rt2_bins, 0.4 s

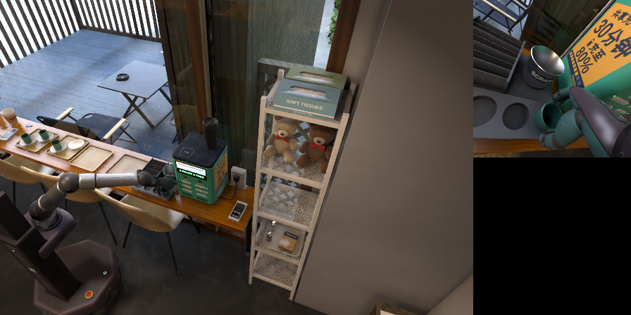R 475 -516 56, 0 0 -100, 93 -38 0, 63, tips 15 7 125, 24 86 125, 6 85 125, -10 41 63, -22 40 57. Base. Camera -502 -1362 1474, 68 26 -68, 36 -93 0

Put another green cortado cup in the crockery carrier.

0 128 128 136 128 128 128 89 128 128 128 128 128 128 128 128 128 128 127 129 129 128 129 128 128 128
